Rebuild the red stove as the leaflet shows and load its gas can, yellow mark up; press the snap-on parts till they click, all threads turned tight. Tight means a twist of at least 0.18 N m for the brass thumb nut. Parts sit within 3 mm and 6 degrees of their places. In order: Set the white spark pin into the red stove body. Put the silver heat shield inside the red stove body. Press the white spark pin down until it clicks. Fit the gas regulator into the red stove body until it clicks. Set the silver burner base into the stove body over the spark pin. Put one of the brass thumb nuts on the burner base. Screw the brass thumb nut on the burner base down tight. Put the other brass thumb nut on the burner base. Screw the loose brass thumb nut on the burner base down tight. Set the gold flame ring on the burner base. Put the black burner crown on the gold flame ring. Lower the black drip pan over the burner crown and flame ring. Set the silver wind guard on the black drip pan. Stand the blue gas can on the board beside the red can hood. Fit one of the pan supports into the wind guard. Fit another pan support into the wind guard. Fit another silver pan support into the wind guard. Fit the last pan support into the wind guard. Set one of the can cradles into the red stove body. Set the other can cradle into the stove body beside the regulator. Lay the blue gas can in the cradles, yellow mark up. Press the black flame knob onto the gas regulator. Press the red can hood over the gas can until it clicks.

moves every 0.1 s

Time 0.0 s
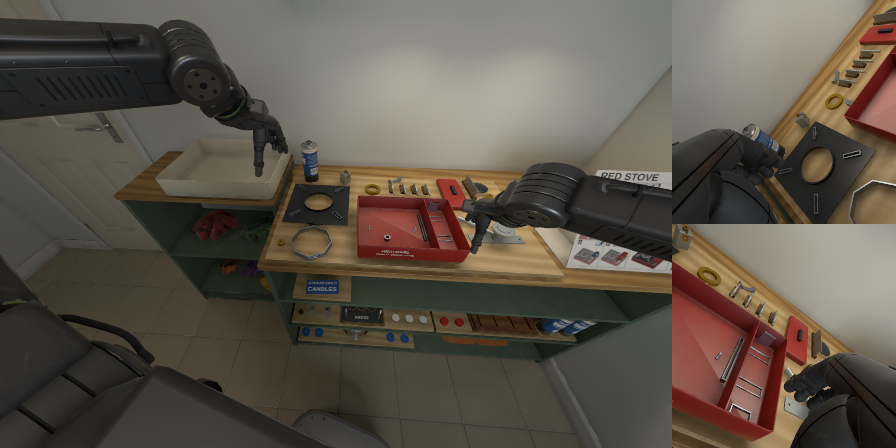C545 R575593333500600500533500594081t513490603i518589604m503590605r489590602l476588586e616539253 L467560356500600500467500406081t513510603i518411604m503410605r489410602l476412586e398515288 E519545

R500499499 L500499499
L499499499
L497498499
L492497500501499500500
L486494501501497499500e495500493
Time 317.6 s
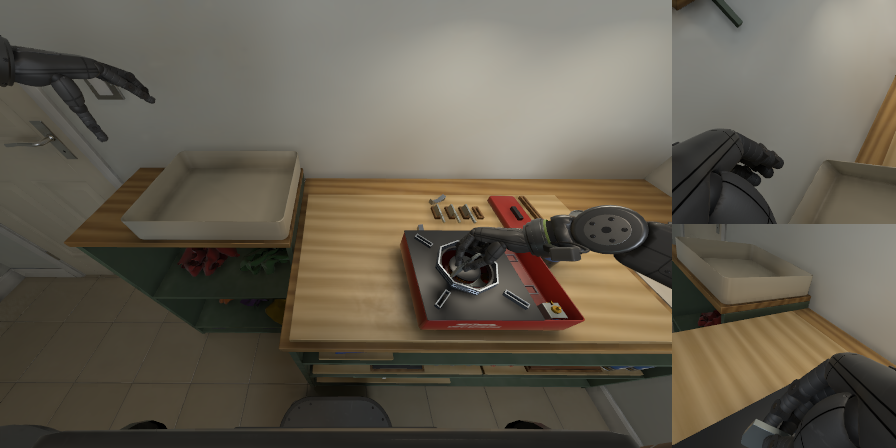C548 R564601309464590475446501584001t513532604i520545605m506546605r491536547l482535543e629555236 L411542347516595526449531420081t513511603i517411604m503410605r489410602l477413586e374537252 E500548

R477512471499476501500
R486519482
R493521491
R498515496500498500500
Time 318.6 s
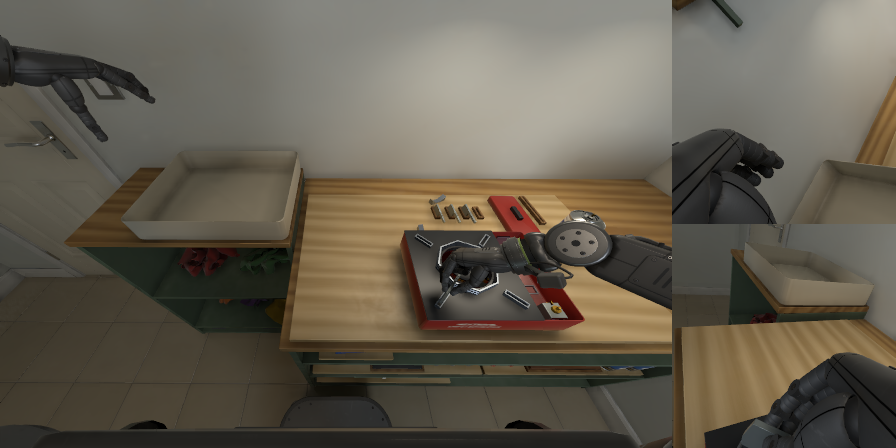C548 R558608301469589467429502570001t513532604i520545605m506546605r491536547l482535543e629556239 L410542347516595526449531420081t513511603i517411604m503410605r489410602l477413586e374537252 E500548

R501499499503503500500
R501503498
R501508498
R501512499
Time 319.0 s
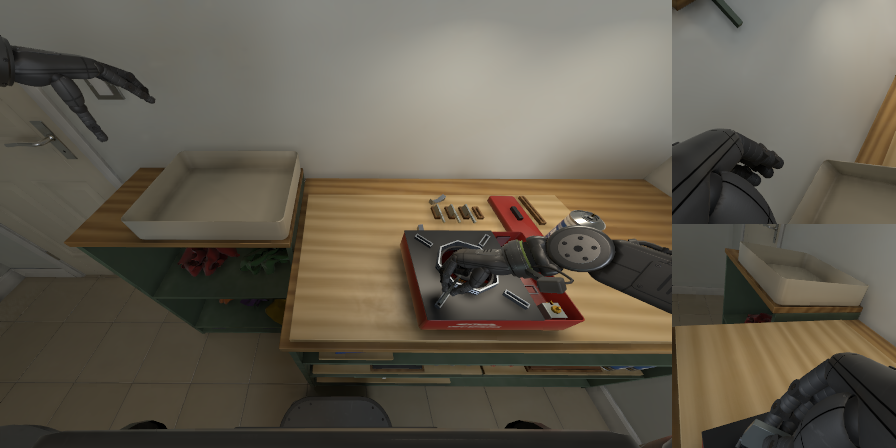C548 R558610301469590470431500572001t513532604i520545605m506546605r491536547l482535543e629556238 L411542347516595526449531420081t513511603i517411604m503410605r489410602l477413586e374537252 E500548

R501513499
R500510499
hold
hold
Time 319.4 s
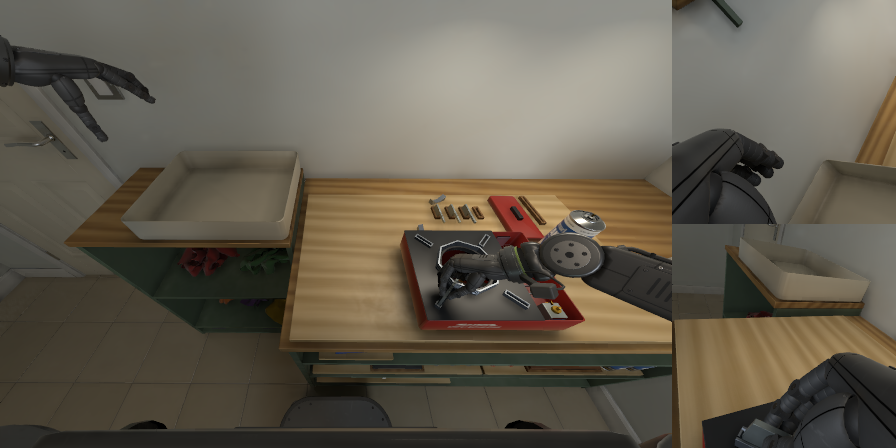C548 R558613301468590470431500572001t513532604i520545605m506545605r491536547l482535543e629556238 L411542347516595526449531420081t513511603i517411604m503410605r489410602l477413586e374537252 E500548

R500500499501500500500
hold
hold
Rt501507498i499497499m499497499
Rt500501500i500499500m500499500
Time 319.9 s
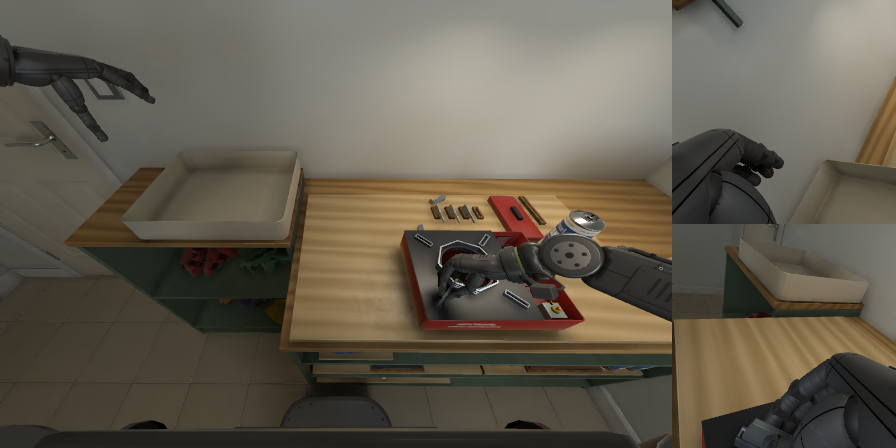C548 R558613301468590471431499572001t513532604i520546605m505546605r491536547l482535543e629556238 L410542347516595526449531420081t513511603i517411604m503410605r489410602l477413586e374537252 E500548

Rt500499500i500501500m500501500
Rt500498500i500502500m500502500
Rt500498500i500502500m500502500
Rt500498500i500503500m500503500
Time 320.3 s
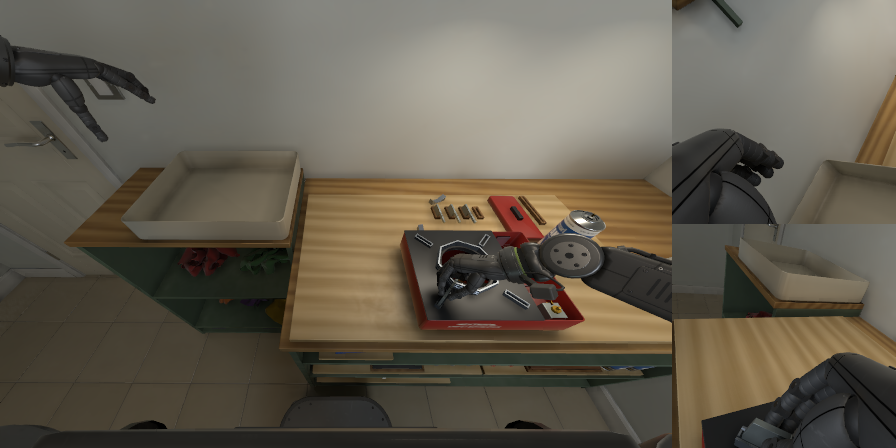C548 R558613301469590471431499572005t512530604i520548605m505548605r491536547l482535543e629556238 L410542347516595526449531420081t513511603i517411604m503410605r489410602l477413586e374537252 E500548

Rt500493500i500508500m500508500r500500501l500499502
Rt500494500r500499503l500499503
Rl501498504
Rr500499506l501499504
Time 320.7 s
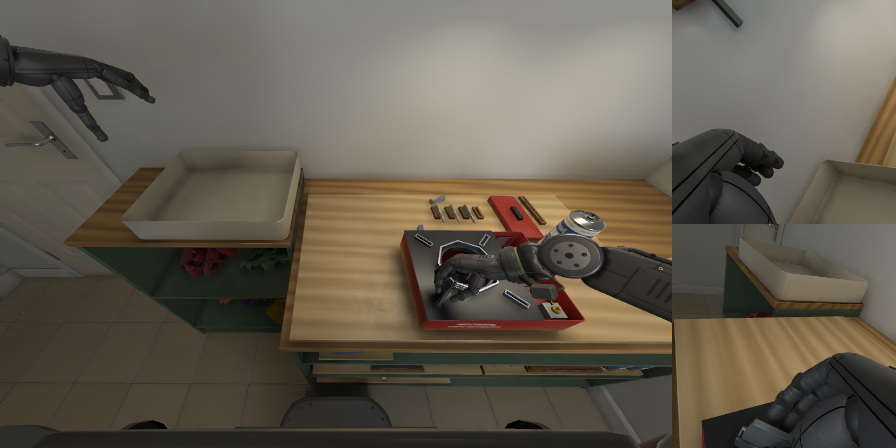C548 R558613301469590471431499572019t512524604i520555605m505555605r491535550l482533546e629556238 L411542347516595526449531420081t513511603i517411604m503410605r489410602l477413586e374537252 E500548

Rl500500503
Rr500500503l500500503
Rr500500502
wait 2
R500490499t500499500i500501500m500501500r500499501l501500501
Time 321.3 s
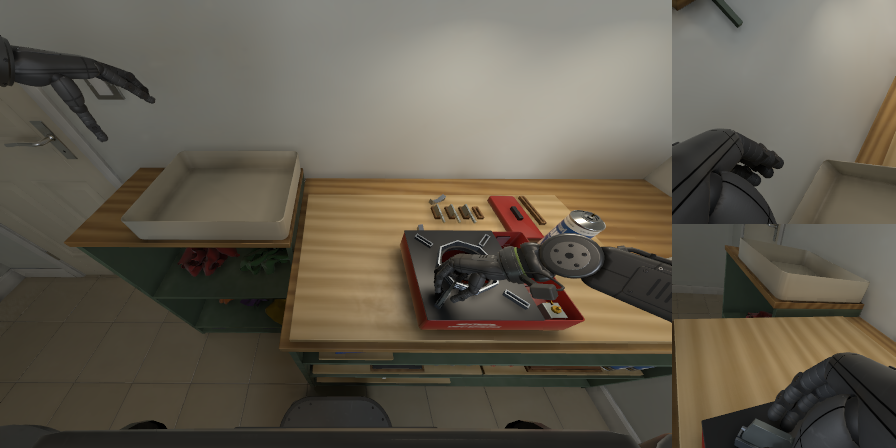C548 R558613301469590471431499572019t512523604i520555605m505555605r491534555l482533549e629556238 L411542347516595526449531420081t513511603i517411604m503410605r489410602l477413586e374537252 E500548

R501481501500501500500
R506477508500507500500
R512481516500515500500
R520488529501525499500
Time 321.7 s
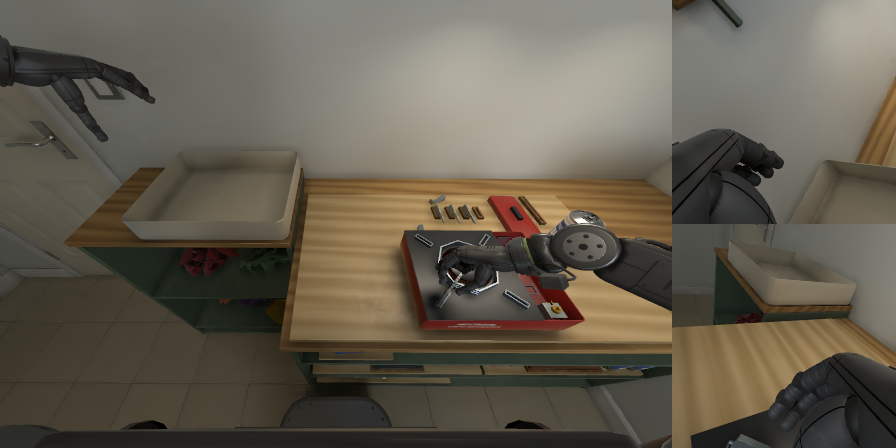C548 R560607304467590473436500577021t512522604i520556605m505556605r491534556l482533550e629555236 L411542347516595526449531420081t513511603i517411604m503410605r489410602l477413586e374537252 E500548

R527495539502533498500
R531498545502538497500
R532499547502541496500
R532499548501541496500
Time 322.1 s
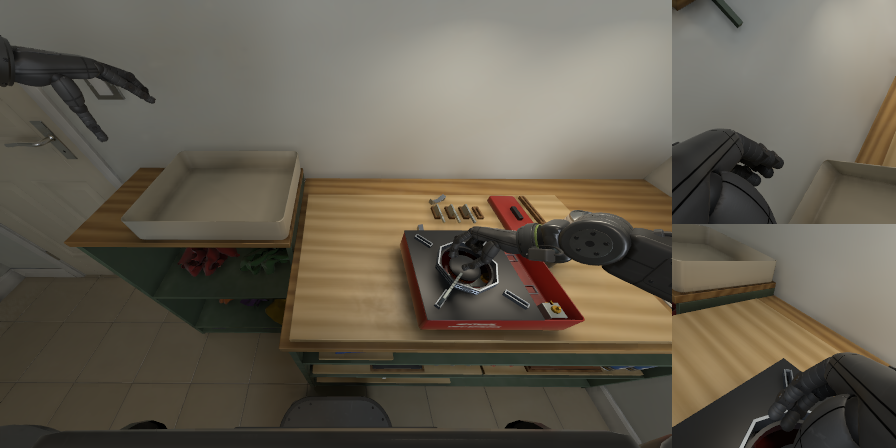C548 R569606318462592489473500596021t512522604i520556605m505556605r491534556l482533550e629555236 L410542347516595526449531420081t513511603i517411604m503410605r489410602l477413586e374537252 E500548

R531499548501542496500
R531499549501542496500
R531499549501542496500e496503533 Le501500501
R531500550501542496500
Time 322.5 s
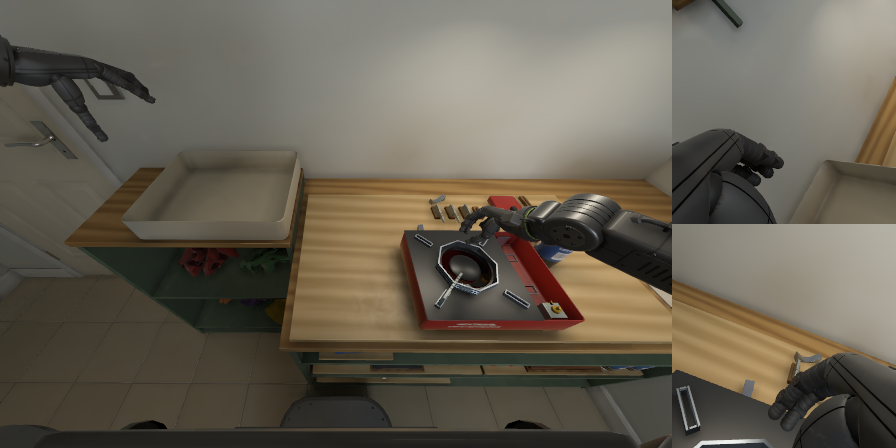C548 R580606336465593507521501598021t512522604i520556605m505556605r491534556l482533550e628556244 L410542347516595526449531420081t513511603i517411604m503410605r489410602l477413586e374537252 E500548

R531499550500542495500
R531500550499542495500
R530503549499542496500
R529508548499542496500
